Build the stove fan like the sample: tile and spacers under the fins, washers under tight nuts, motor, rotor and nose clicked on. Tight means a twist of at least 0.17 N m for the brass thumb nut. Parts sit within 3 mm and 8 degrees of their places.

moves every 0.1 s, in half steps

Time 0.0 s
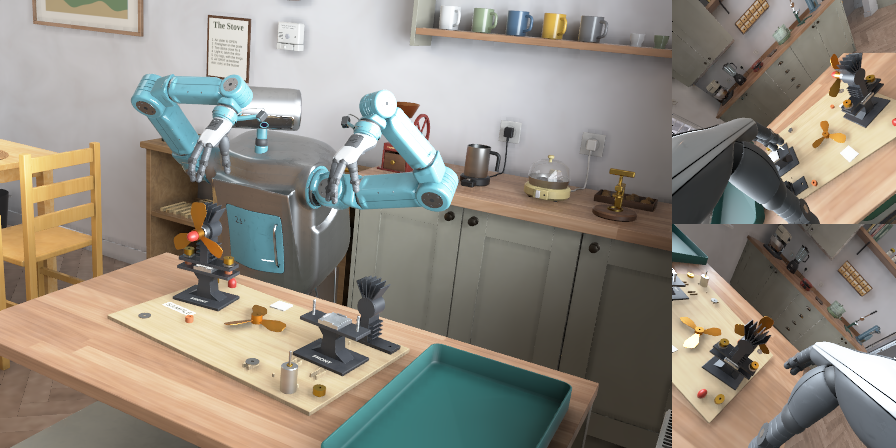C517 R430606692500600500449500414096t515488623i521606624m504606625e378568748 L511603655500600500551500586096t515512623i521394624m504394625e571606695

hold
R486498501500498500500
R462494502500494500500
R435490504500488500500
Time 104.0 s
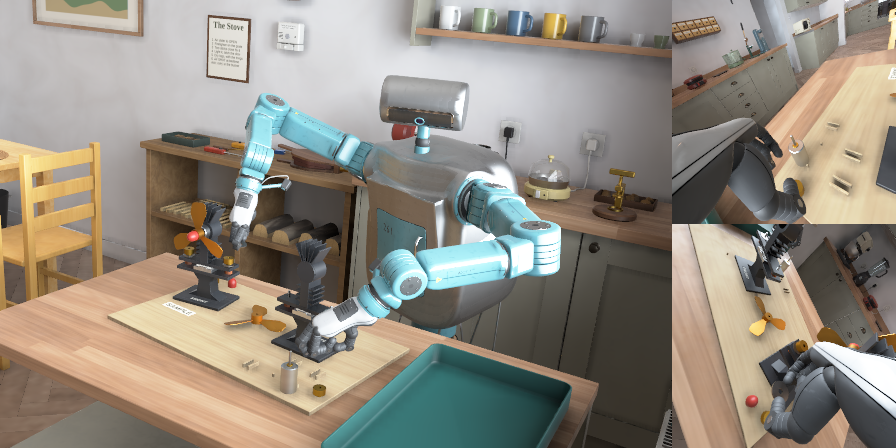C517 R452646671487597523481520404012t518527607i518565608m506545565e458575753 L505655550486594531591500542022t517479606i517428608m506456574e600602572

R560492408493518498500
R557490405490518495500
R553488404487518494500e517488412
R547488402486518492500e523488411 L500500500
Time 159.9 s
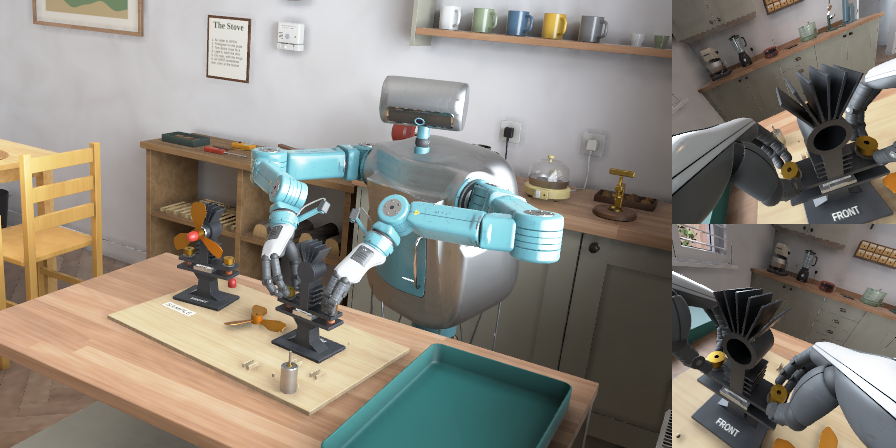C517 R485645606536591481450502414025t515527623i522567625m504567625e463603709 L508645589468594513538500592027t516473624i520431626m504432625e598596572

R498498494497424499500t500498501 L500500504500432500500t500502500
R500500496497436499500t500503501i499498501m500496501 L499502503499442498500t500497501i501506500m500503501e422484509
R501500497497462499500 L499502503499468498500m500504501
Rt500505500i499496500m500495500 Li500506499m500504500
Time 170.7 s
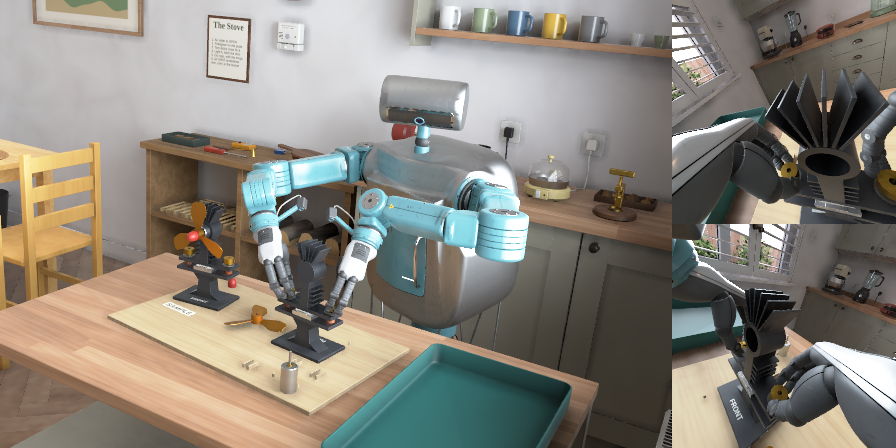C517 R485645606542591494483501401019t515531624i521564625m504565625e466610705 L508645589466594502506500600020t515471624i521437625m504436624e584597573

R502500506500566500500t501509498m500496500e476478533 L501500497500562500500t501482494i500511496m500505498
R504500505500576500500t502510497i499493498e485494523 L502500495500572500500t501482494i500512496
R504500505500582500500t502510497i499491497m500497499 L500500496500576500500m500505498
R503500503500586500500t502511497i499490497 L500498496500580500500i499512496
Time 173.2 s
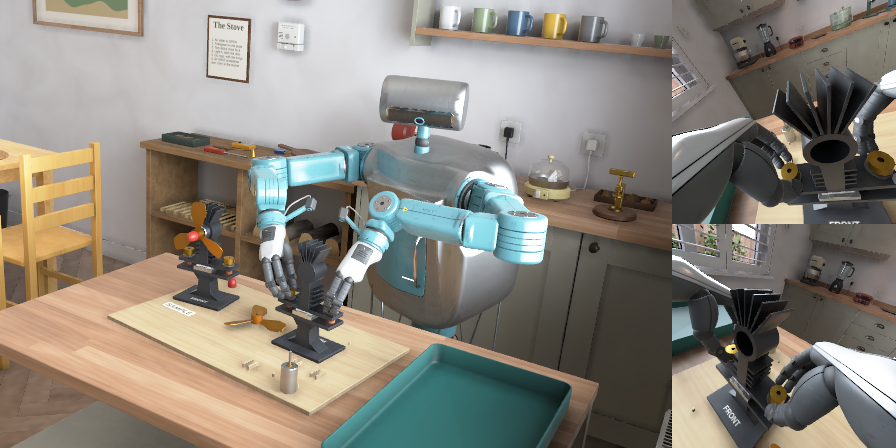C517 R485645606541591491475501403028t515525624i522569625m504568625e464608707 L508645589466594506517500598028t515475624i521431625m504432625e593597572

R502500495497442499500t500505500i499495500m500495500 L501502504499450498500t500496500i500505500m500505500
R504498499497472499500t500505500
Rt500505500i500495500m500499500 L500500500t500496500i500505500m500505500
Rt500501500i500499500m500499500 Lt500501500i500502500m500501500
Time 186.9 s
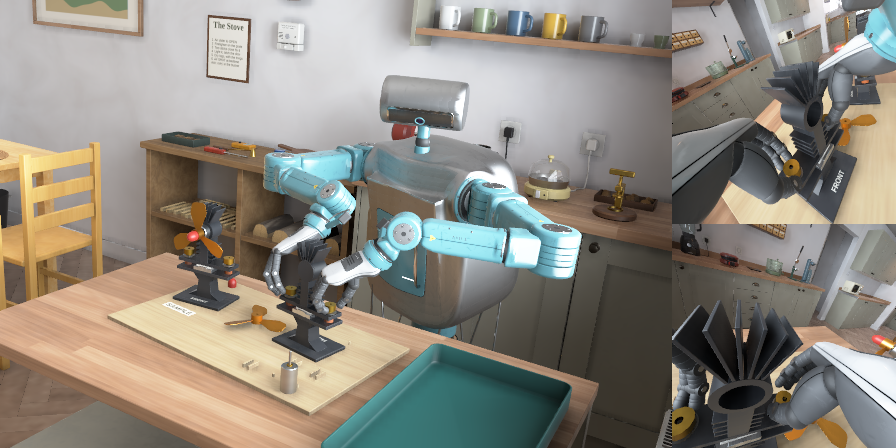C517 R486645606508591459402500481027t513527624i521565625m505574627e473603696 L508645589488594532594500535023t517471624i521431625m504434624e609603573

Rt498499500m500501500 Li500499500
Rt498499500m500498500
R500500500499496498500 L501500502500498500500t499502500i500501500m500499500
R498500501499462498500 L501500502500482500500t499503500i500501500m500498501e504492500
R497502503500420500500t500501500 L499500503500464500500
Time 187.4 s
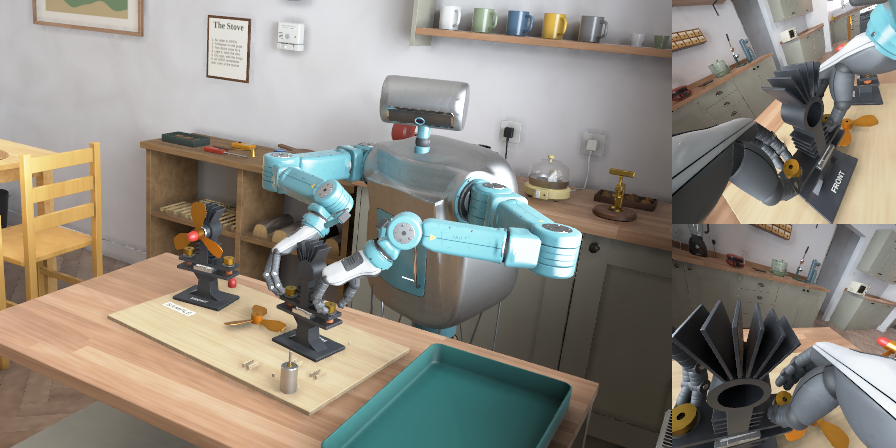C517 R486645606512591460404501472028t511526624i521566625m505573627e471603698 L508645589487594531592500539026t516473624i521431625m504433624e610602573

R496500506500402500500t502499500i500501500m500499500e449508572 L498500505500456500500
R495500504499404498500e462498558 L498500505500456500500
R496498501499410498500i500501500 L501500502500460500500t499501500m500499500
R496498501497416499500t501500500i500501500m500499499 L500500500500462500500i500499500
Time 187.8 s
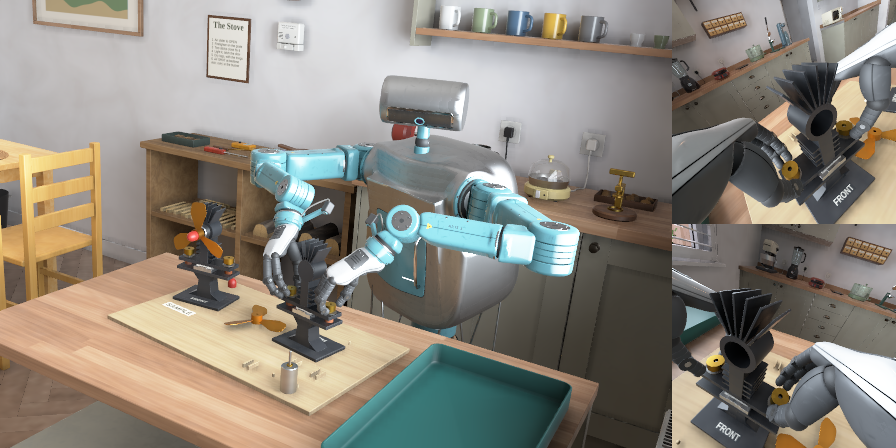C517 R486645608535591477443501418029t513525624i521567625m505572627e462604710 L508645590478594526576500565028t516474624i521432625m504432625e608602573

R496498500497420499500t501500500m499498499 L499500503500464500500
R497498499497434499500t502505500i500497501m499493499 L499500503500470500500t500497500i500504500m500504500
R502498499497462499500 L500500500500482500500i500504500
R503500501498486501500t501505500i500495500m500494499 L500500500i500504500m500505500
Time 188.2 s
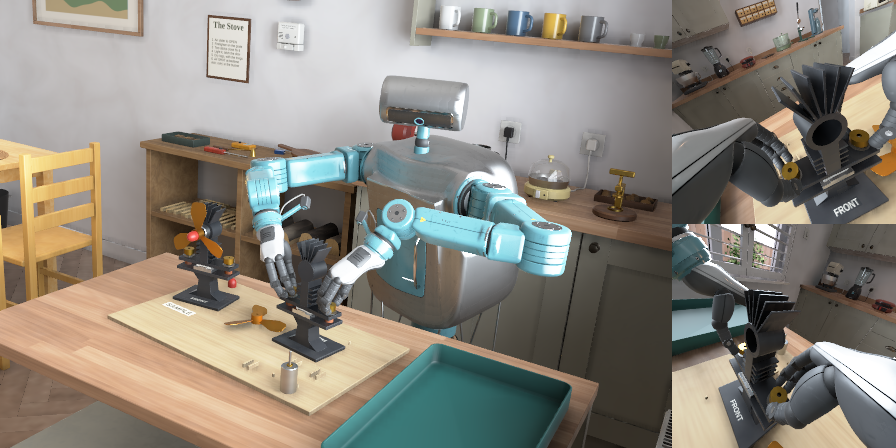C517 R486645608543590493484500401023t514528624i521566626m504566626e464609708 L508645589473594521561500580024t515473624i521434625m504434625e604602572

Rt501501499i500498499m500499499 Lt500497500i500504500m500505500
R500500500501512502500t501506498i500495498m500499499 L500502500500502500500t500499500i500501500m500500499
R501502502503540501500t501508498i500494498m500498499 Lt500493499i499504499m500501499
R502502506502564499500t501509498e487484522 Lt501488497i499507498m500502499
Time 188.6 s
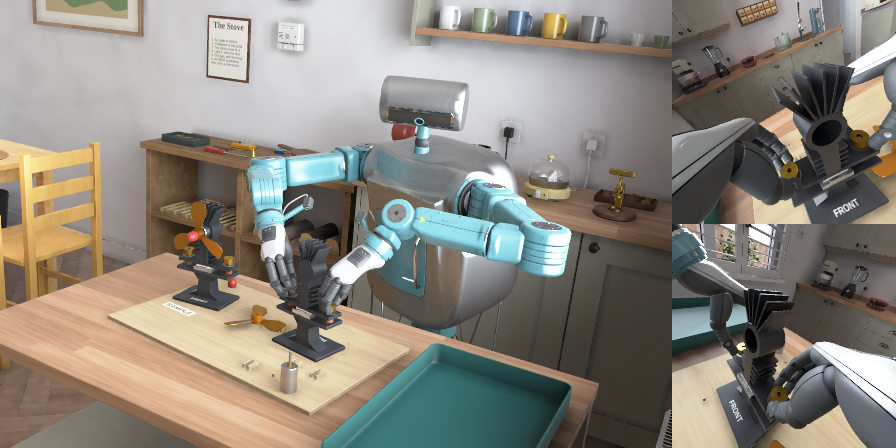C517 R486645608541591489473501404019t514530624i521563625m504564625e463607709 L507645590473594521561500579020t515471624i521436625m504437624e604602572

R504502505500576500500t502510498i499494499m500498500e495512510 L500500500500502500500t500493499i500504499m500501500
R503500503500588500500t503510498i499493498m500497499e508524488 Lt500494498i500505498
R501500504500598500500i499492497m500495498 Lt500492498i500506498m500502499
R501500504500608500500t502510497m500494498 Lt501489497i499508498m500503499
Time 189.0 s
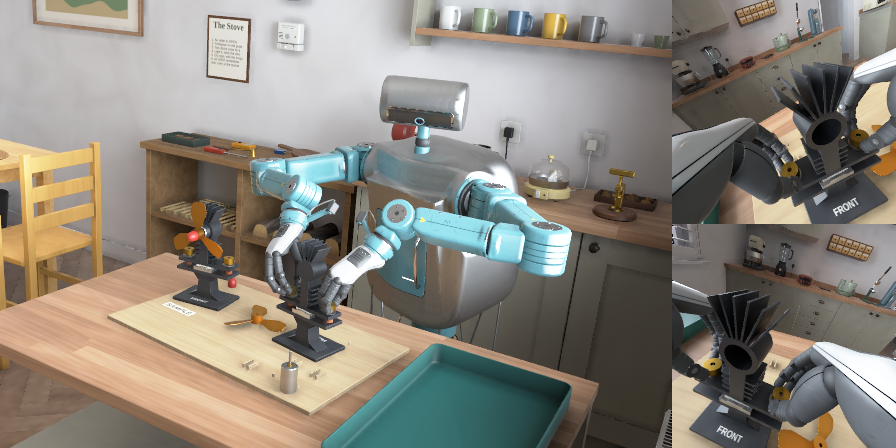C517 R487645608528591468423501436017t514532624i522562625m504566625e464610707 L507645590473594521561500579019t516470624i521436625m504437624e604602572

R503500503500614500500i499494498e558476417
R501500504501586502500t502505499i499498500m500497499e551466433 Lt500496499i500504499m500501500
R497498503501540502500t499500500i500502501m500501500 Lt500501500i500500499m500499500
R494500502500478500500t499499500i500503500m500502500 Lt500502500i500499499m500498500
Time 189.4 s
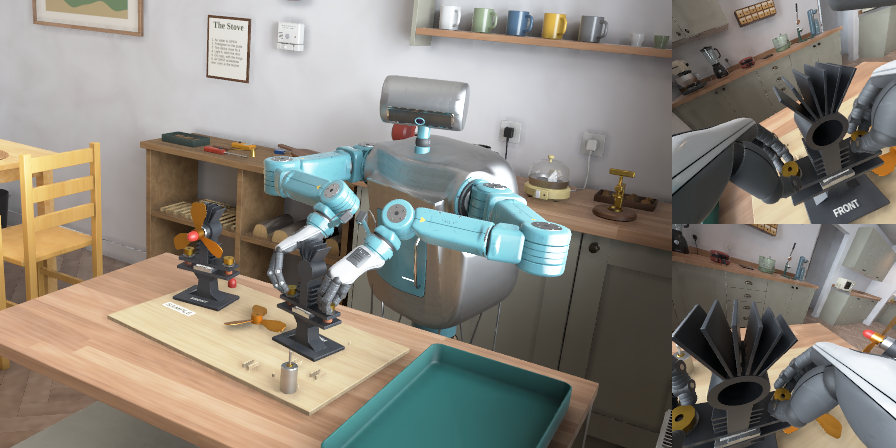C517 R486645608505591458401500488017t514530624i521561625m504565625e473605695 L507645590473594521562500579019t516470624i522435625m504437624e604602572

R493502498502420499500t499499500i500503500m500503500e447502568 Lt500502500i500499500m500497500
R491502499502396499500t500499499i500504500m500503500 Lt499502500i500498500m500497500
R493500498499396498500t499498499i500504500m500504500e456498569 L500500500500498500500t499502500
R495500498499404498500
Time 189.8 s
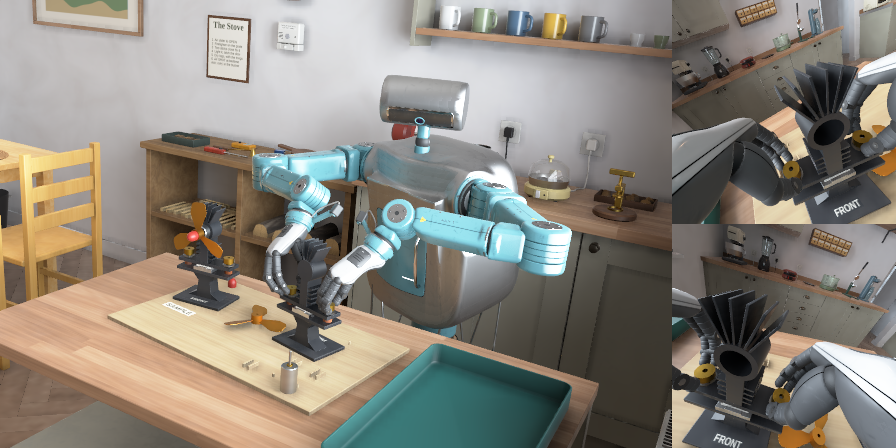C517 R486645609529591470426501433024t515527624i521565625m504567624e464606708 L508645590473594521561500579025t516473624i522433625m504434624e605602572

R494498496497410499500t499500500m500504501 Lm500498500
R493498494497416497500m500500501 Lt500501500
R495496493497426497500t501498501i500500501m500498501 Lt500498500i499501500m500501501
R500496494495452498500i500498501m500495500 Lt500496500i499503500m500503501
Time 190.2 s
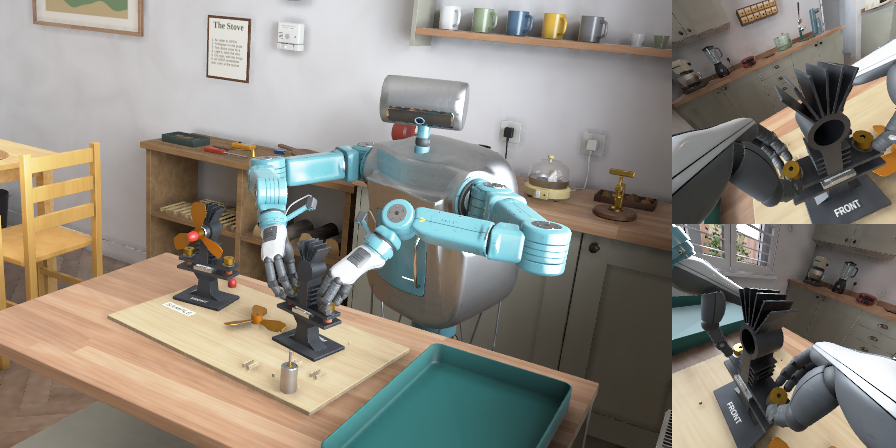C517 R486645609542591491477502403028t514525624i521567625m504569626e464609708 L508645590473594521561500579026t515474624i521433625m504433625e604602572

Ri500497501m500494500 Lm500504501
Ri500495500m500494500 Lt499500500i500503500m500505500
R498500501500506500500t501502500i500499500m500499500 Lt500498500i500501500m500501500
R499500503503532501500t501508499i500496499m500499499 L500500500t501490498i500506499m500502499
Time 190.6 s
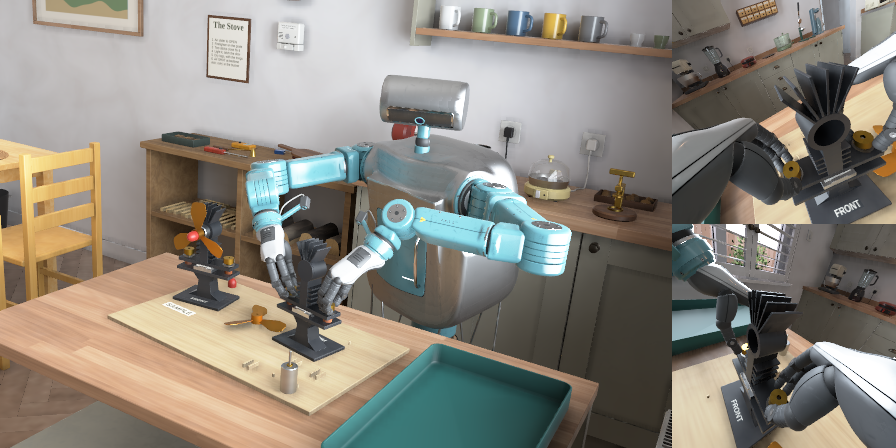C517 R486645608543590493484500401024t515524624i521563626m504563626e464610708 L507645590473594521561500579021t515472624i521434625m504438625e604602572

R501500504503558501500t501509499i500496499m500499499 Lt502483495i500510497m500503498
R504500505500574500500t501509498i500495498m500498499 L500500500500502500500t502482494i500511496
R505500502500582500500t502510498i500495499m500497500 Lt502482494i499514496m500505498
R503500501500588500500t502510498m500497500
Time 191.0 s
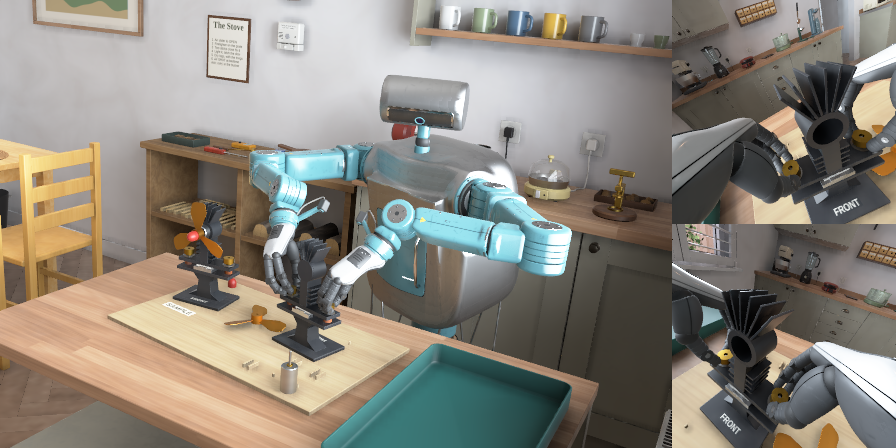C517 R486645609534591476440501420018t515529624i522560625m504562625e462605710 L508645590473594521561500579016t516468624i521434625m504440624e605602572

R503500503500596500500t502510498i499495499m500497499
R503500503500608500500t502512497i499494498m501495498 Lm501502499
R504500500500602500500t502508499i499496499m500496499 Lt501489497i500509498
R503500501500564500500t500501500i500501500m500498500 Lt500497500i500502500m500501500
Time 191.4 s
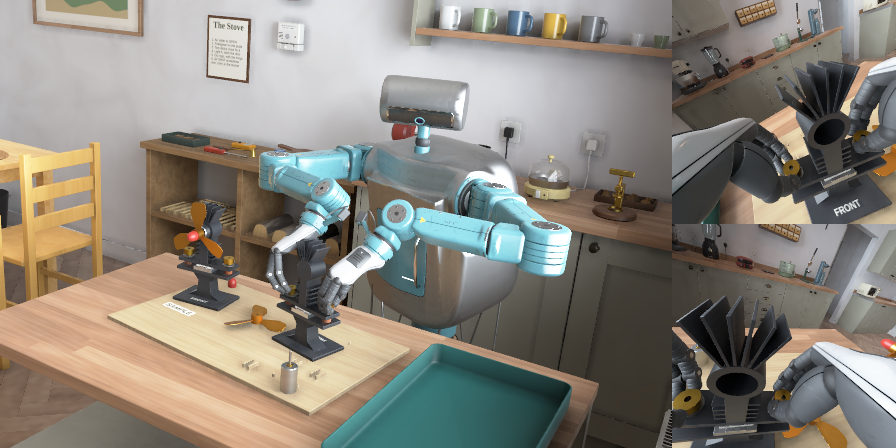C517 R486645608510591459402501479014t515531624i521557624m504564626e471603698 L507645590473594521561500579016t516469624i521435626m504440624e604602572

R499500503500508500500t499497500i501503501m499500500e504494494 Lt500501500i500499500m499499500
R494502502500446500500t499496500i501504501m500500499e461496548 Lt500501500i500499500m499498500
R494502500500404500500t499497500i500503500m500502499 Lt500502499i500498499m500497500
R494500500500396500500t500497500i500504500m500504500 Lt500502499i500498499m500497500
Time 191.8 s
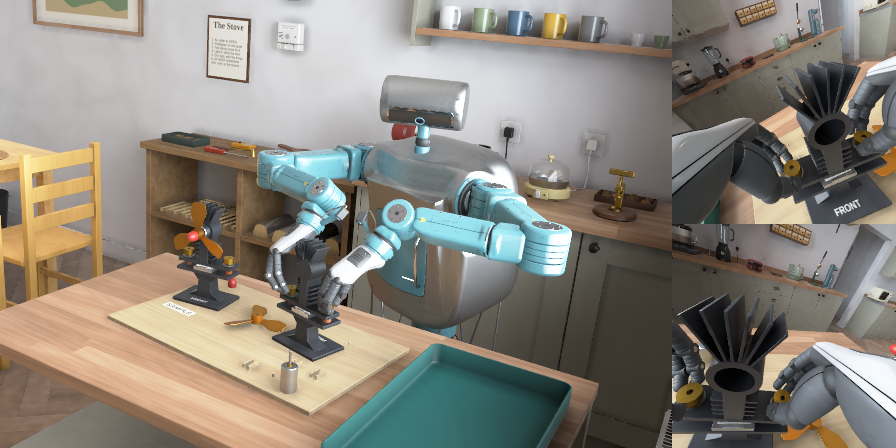C517 R486645608520591463411501455021t514526624i522561625m504564625e466603704 L507645590473594521561500579020t516471624i521432626m503439624e605602572

R495500498499402498500t500496500i500504500m500505501e465498554 L500500500500498500500t500503500i500497500m500497500
R496500495499410498500m500505501 L500500500i500498500m500496500
R496500495497418499500t500499500m500506502 Li500501500m500496501
R495496493496422500500t500501500i500504500m500502500 Lt499502500i500501500m500496501
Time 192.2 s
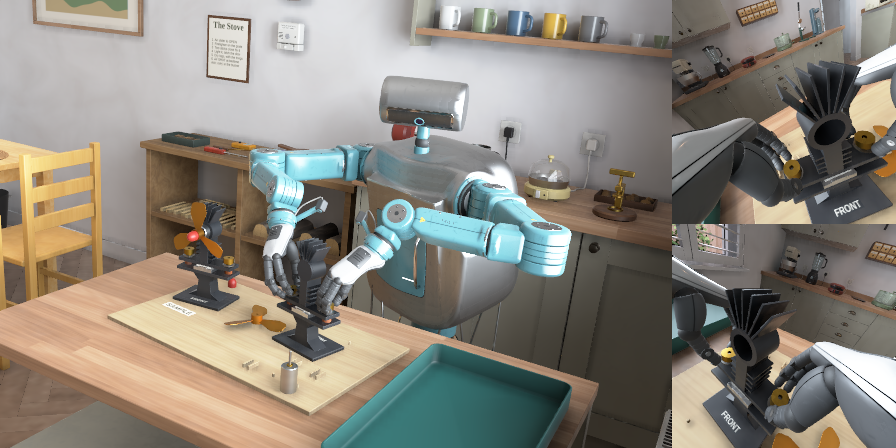C517 R486645609538591483456502410029t514523624i522564625m504570626e462605711 L507645590473594521561500580026t516473624i521430625m504434624e604602572

R498496494496436500500t501506500i499497500m500494500 Lt499497500i500504500m501503501
R500498496497462499500t501502500 Li500504500
Rm500494500 Li500505500
Rt501504499i500500499m500499499 Lt500497501i500499500m500503500
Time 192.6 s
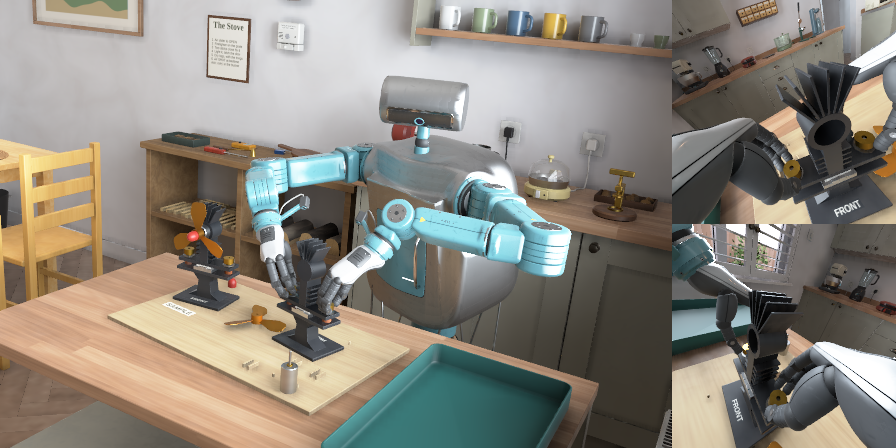C517 R486645608543590494485500401024t514523625i521562625m504564626e464609707 L507645590473594521561500580021t515471624i521433626m504437625e604602572

R499500503501512502500t501510498i500497499m500499499 Li500499500
R500500504501540502500t502517496i500493498m501497498 Lt501500500i500503499m499500500
R501500504500564500500t502521494i500490497m501495498e487484522 Lt501494498i500508498m500501499
R506502504500576500500e497512510 L500500500500502500500t501493497m500502499
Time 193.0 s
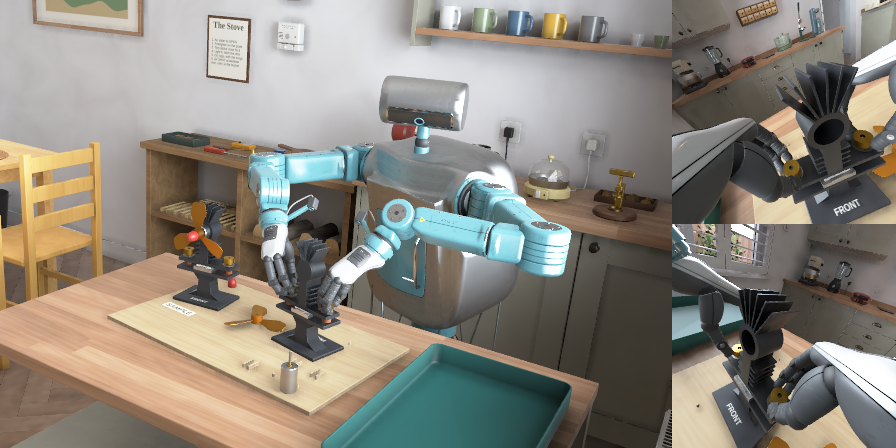C517 R486645609539591484461501408017t513529624i521561625m504562624e462606711 L507645590473594520561500580019t515469624i521433625m504438625e604602572

R505500502500588500500t505518495i499489496m500496499e508524488
R504500500500598500500 Lt501493498i499509498
R503500501500608500500m500493498 Lt501491498i499510498m500502500
R503500503500614500500t505514496i499493497e558476417 Li500509498
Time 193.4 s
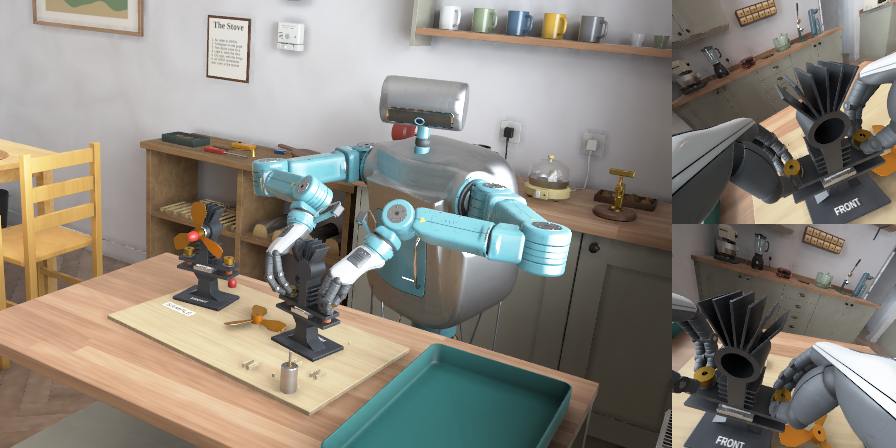C517 R486645608521591464412501452014t513531623i521557624m505564625e466609704 L507645590473594521561500579017t516468624i521434625m504440624e604602572

R501500504501586502500t502506499i500498500m500496499e553466432 Lt500496499i500504499m500500499
R501500504501540502500t497497501i501505502m500500499 Lt500502500i500498500m500499500
R499500503500476500500t496493501i501507502m500502500 Lt500503500i500497500m500497500
R496502500499420498500t497493501i500505501m500503500e446504566 Lt500504500i500497500m500497501
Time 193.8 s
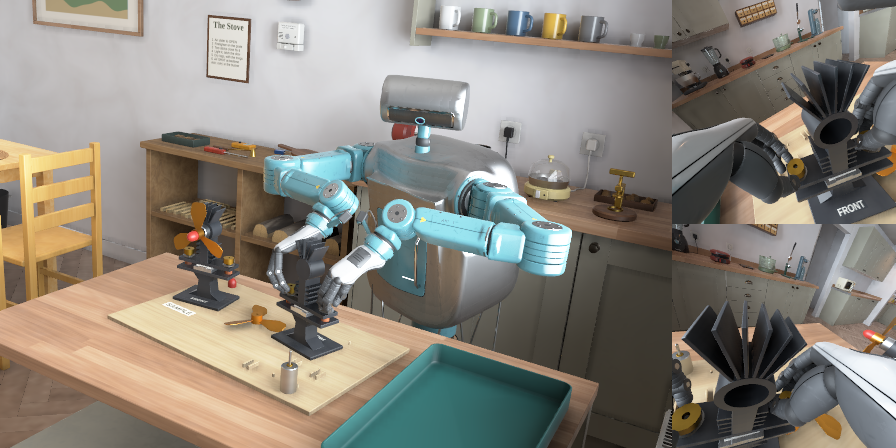C517 R486645608508591459402500481014t515532623i522558624m505564625e471605697 L508645590473594521561500579017t515469623i521434625m504440624e605602572

R493500498499394498500t498495500i500504500m500503500 Lt500504500i500496500m500494500
R495500498500396500500t498496500i500504500m500504501e456500569 Lt500504501i500498500m500493501
R495498498497404499500m500503500 L500500500500498500500t500504501
R493496498497412499500t498498499i500501500 Li500501500
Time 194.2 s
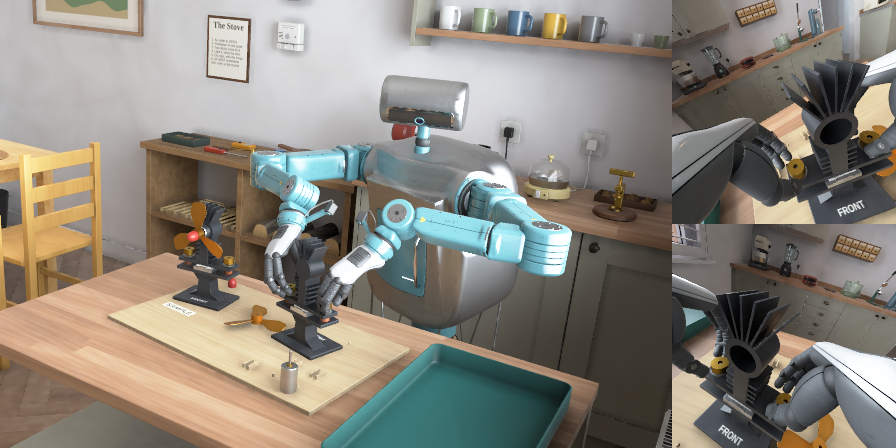C517 R487646608534591475438502421025t515525624i522563624m505568625e462605710 L508645590473594521561500579027t515474624i521431625m504432625e604602572

R492496497497416499500t497500499
R495496493496424500500t500500501i500501501m500498500 Lt500497500i500502500m500503500
R498496494496452500500t501499501i500499501m500496501 Lt500495500i500505500m500505500
R497496497497480499500 Lt500495500m500505500
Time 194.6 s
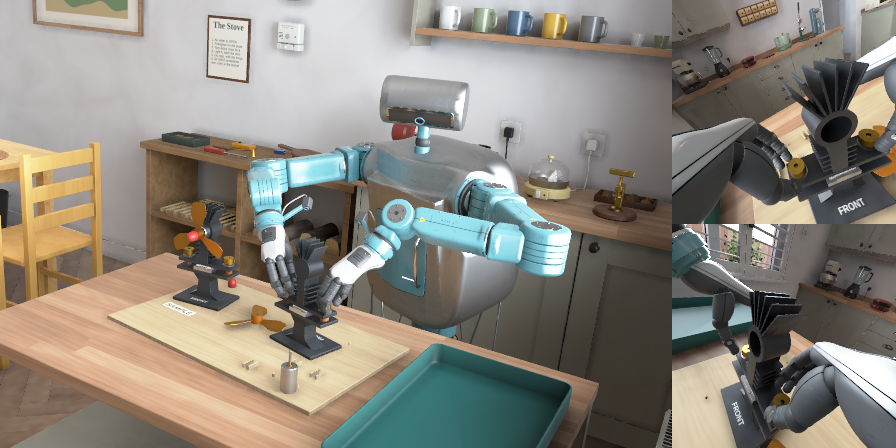C517 R486645609542591493483501402028t515522625i521563625m505566625e464610708 L507645590473594521561500579024t515472624i521433625m504434625e604602572

Ri500498500m500495500 Lt500495500i500505500m500504500
R500500500498504501500t500505499i500500499m500500499 Lt500499500i500501500m500500499
R501500502500532500500t500512498i499496499m500499499 Lt501494498i500505498m500501499
R500500504500558500500t501519496i499493498m500497499 Lt501488496i499509497m500503499
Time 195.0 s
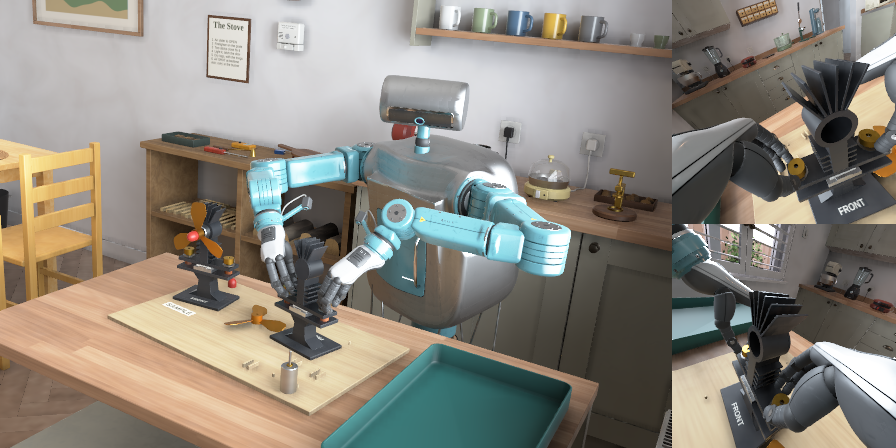C517 R486645609541590491476501403023t516524624i521561624m505564625e463609709 L507645590473594521561500579016t515468624i521436625m504437624e604602572

R501500504500572500500t501521495i499490497m500495498 L500500500500502500500t501487496i499510497m500504499
R503500503500580500500t501516495
R503500503500590500500t500513496i500494498m500493497 Lt501494499i500509498
R504500505500596500500m500493498 Lt501498500i500506499m500500501
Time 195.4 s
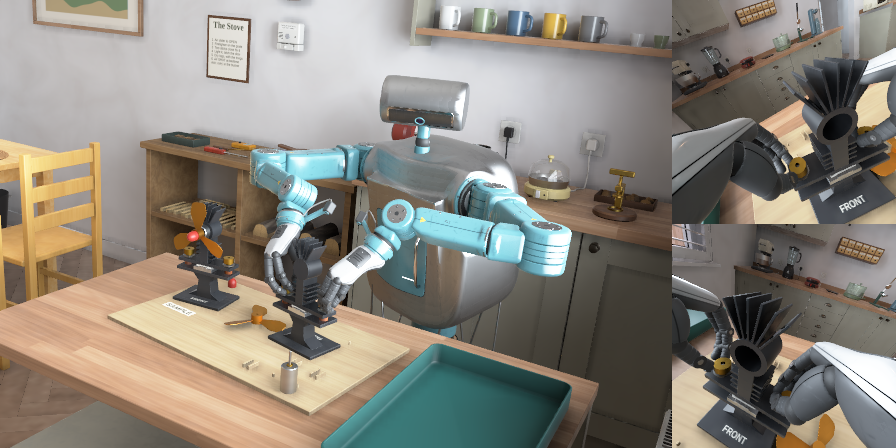C517 R486645608530591470428501431003t517539621i520552622m505563624e463604709 L507645589473594521561500579008t515463623i521438625m504441624e604602572

R504500505500608500500t499507498m500493498 Lt501497499i500505499
R507498502500602500500i500497499m500496499e562490418
R506498500500564500500t500499501i500503501m500501500 Lt500504500i500497500m500497500
Rt499489503i500511503m500507502 Lt500511502i500491501m500493500
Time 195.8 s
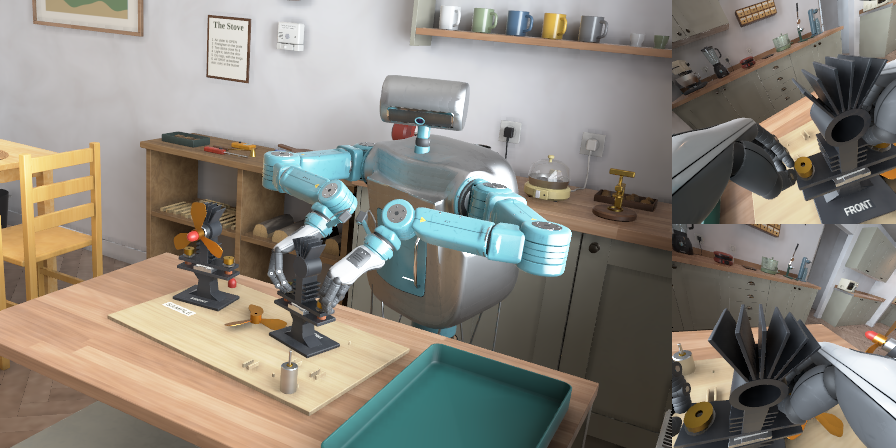C517 R486645608506590458401500487000t516541621i521553623m505559624e473602696 L508645589473594521561500579005t516461622i521442624m504440625e604602572

Rt499484504i500516503m500510502 Lt500514503i500489502m500491501
Rt499483503m499509501
R504500499t500486501m500504500 L502500499
Rt501488501m500501500
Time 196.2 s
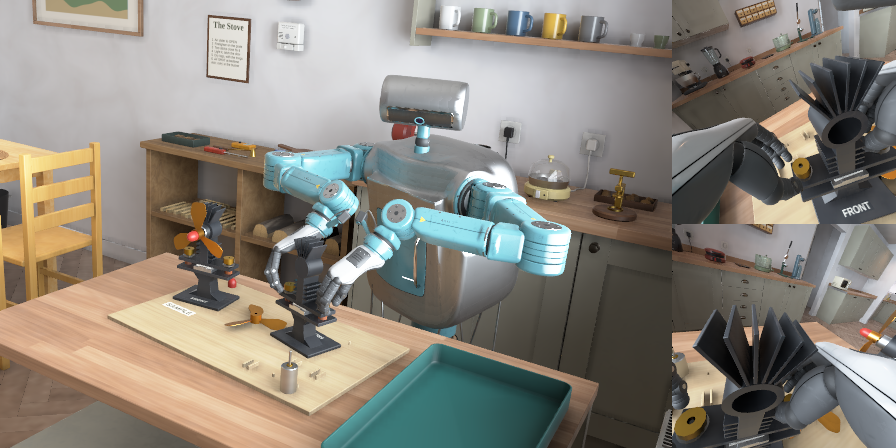C517 R485645609505591458401500489026t514528624i521568626m504569625e473602696 L507645590473594521561500579028t515474625i521432626m504431625e604602572

Rt502490501
Rt503492501
Rt503494501
hold
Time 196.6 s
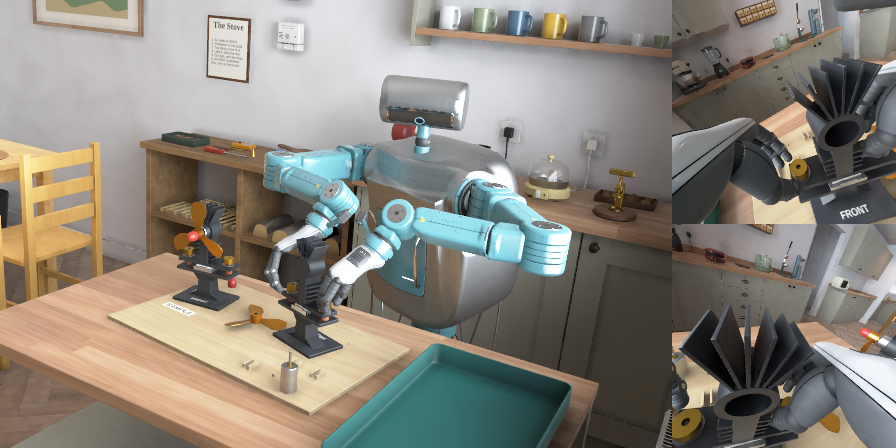C517 R485645609505591458401500489032t514522624i521569626m504569625e473602696 L507645590473594521561500579028t515475625i521431626m504431625e605602572

Rt503497501
Rt503498501
Rt503499501
hold
R503492497t504496500i500502500m500502500
R503474497
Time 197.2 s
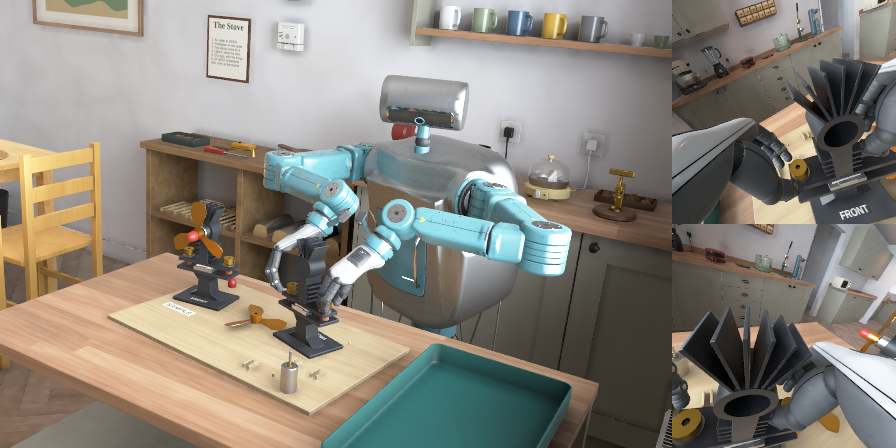C517 R486644609505591458401500489033t514522625i521570626m504570625e473602696 L507645590473594521561500579028t515475625i521431626m504431625e605602572

R502464499500494500500m500502500 L500492500t500503500i500497500m500497500
R503470501500484500500 L500474500
R500484504500472500500t503498500 L499464503
R500494511499460498500 L493472509502496499500
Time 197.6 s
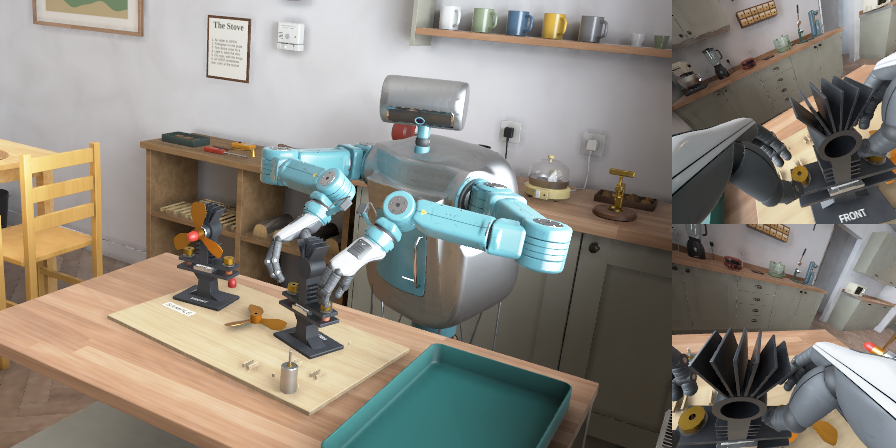C517 R486639609511591459403500475037t518519625i521571626m504571625e471600698 L507640590473594521561500579034t515477625i521429626m504428625e604600572

R498500516500450500500t500501500e459502555 L492484512502494499500
R497500519500446500500t498503500 L494494507
R498496518500448500500
R499494513499456498500t498502500
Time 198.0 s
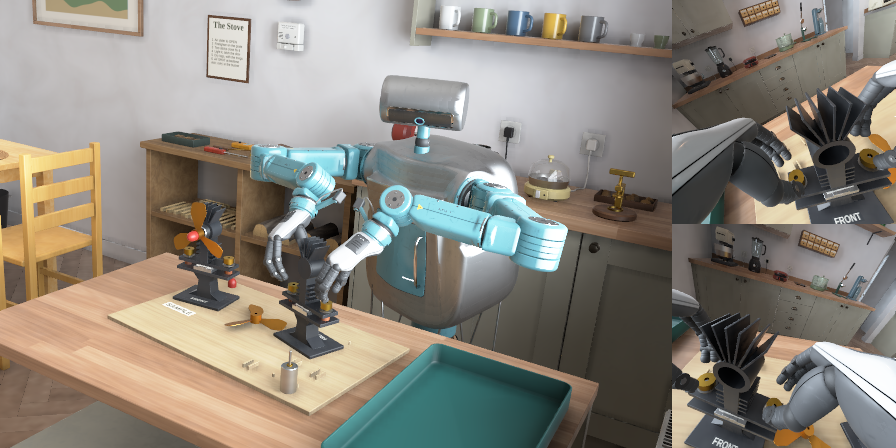C517 R486638613524591466419500441035t516521625i521571626m504571625e463601709 L506639591473594521559499581034t515477625i521429626m504428625e602600572

R497498510499466498500
R498502505499474498500
R499504503500482500500 L500500500
hold
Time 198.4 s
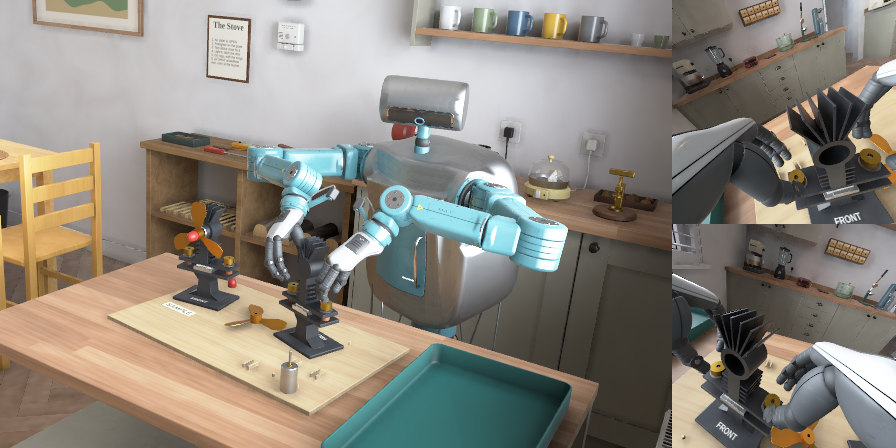C517 R486639615530591470430500428034t515522625i521571626m504571625e460602714 L506639591473594521559499581034t515477625i521429626m504428625e602600572

hold
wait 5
R502500499
R502502499
hold
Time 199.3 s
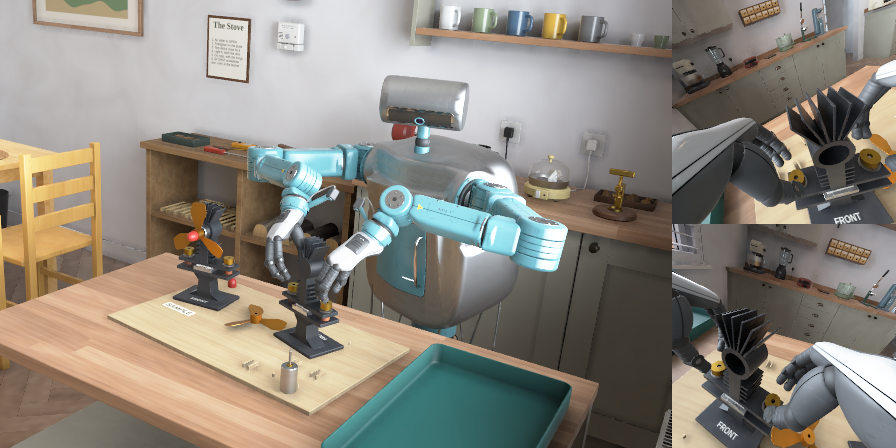C517 R486639615530591470430500429034t515522625i521571626m504571625e460603714 L506639591473594521559499581034t515477625i521429626m504428625e602600572

hold
hold
R504514499t500501500m500499500 L500516500i500501500m500501500
R505530496e502510495 L498532501498500501500
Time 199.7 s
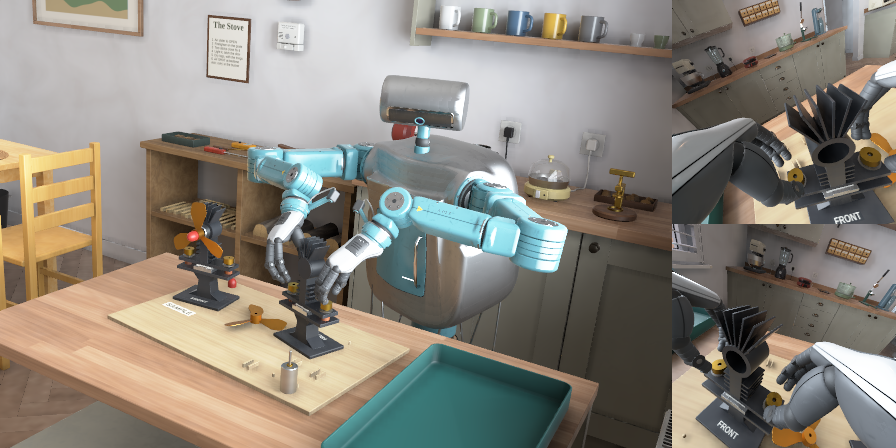C517 R487641614530591470430500429033t515522625i521571626m504571625e460603714 L506641591473594521559499581034t515477625i521429626m504429625e602600572

R505534496500502500500 L496534501
R503524497 L496524501t500499500e496502500
L498512501
R502504499 L500504500
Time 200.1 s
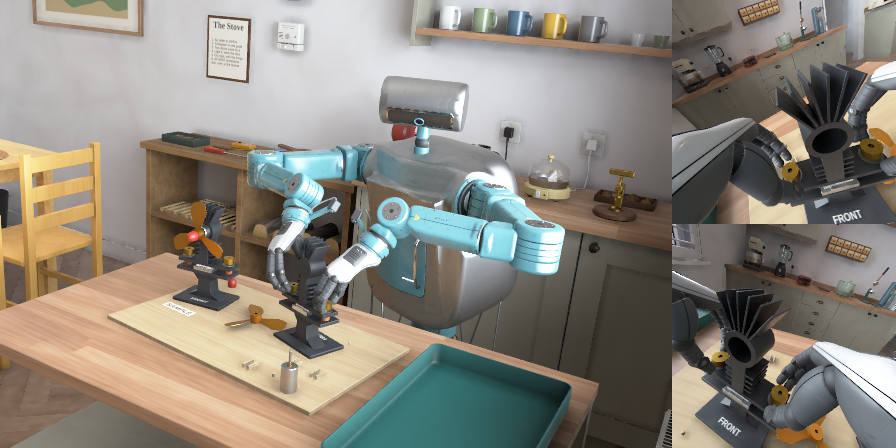C517 R487645614530591470429500429033t515523625i521571626m504570625e461606713 L506645591472594520559500581032t515477625i521429626m504429625e601601572

hold
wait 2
Rt500506500i500494500m500495500 Lt500494500i500507500m500505500
hold
Rt500505500i500494500m500499500 Lt500494500i500507500m500505500
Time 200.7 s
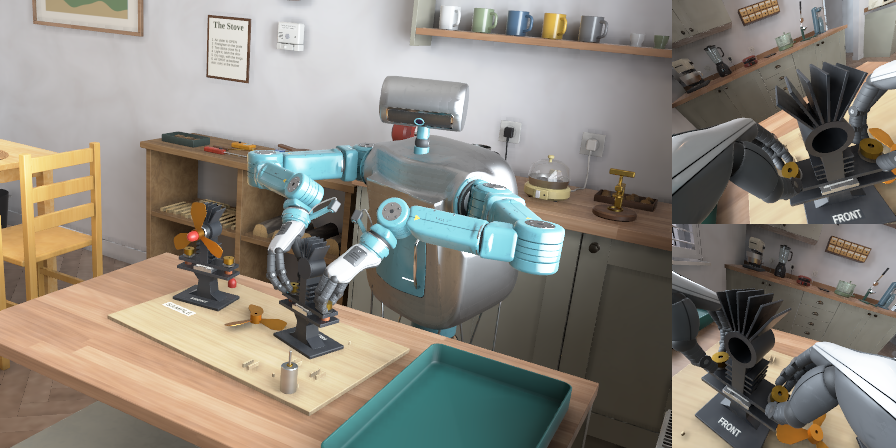C517 R487645614530591470429500429024t515528625i521566626m504569626e461606713 L506645591472594520559500581023t515472625i521435626m504434625e601601572

R500500500t500505500i500494500m500500499 Lt500494500i500505500m500505500
Rt500505500 Lt500498499i500503499m500501500
Rt500503499i500496499m500496499 Lt500491497i500507498m500501499
Rt500508497i500493497m500495499 Lt501484495i500511496m500503498
Rt501512495i500491496m500493498 Lt502479493i499514495m500505498
